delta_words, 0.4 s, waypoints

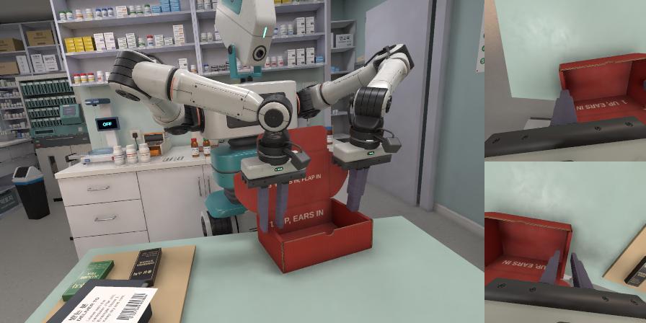R 43 293 559, -7 98 19, -95 0 -31, 28. L 254 293 622, -6 98 19, -95 0 -31, 0. Base. Camera 1242, -2 24 97, 100 9 0

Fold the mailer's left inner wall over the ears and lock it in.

R right 1 up 13 near 2 tipaway 0 close 1 L right 1 down 10 away 1 tipaway 1 B501500500
